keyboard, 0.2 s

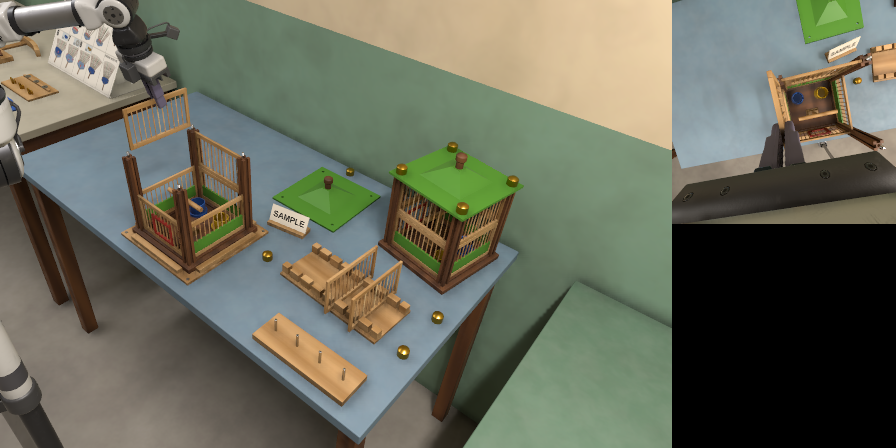R -361 555 1098, 16 97 20, 77 0 -63, 5. Base. Camera 889, 4 63 78, 100 -7 0

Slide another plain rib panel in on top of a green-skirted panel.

> f8 s1 x5
